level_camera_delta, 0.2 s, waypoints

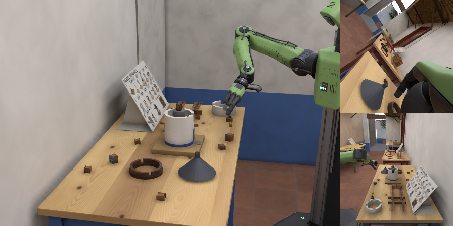R 254 659 1857, -47 84 -28, -20 -41 -89, 25, tips 15 18 124, 15 74 125, 6 43 74, -10 40 66. Base. Camera 1643, 0 34 94, 100 0 0

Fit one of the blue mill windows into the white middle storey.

R497509493507467506501t500501500i500500500m501500500r500500500 B500500501
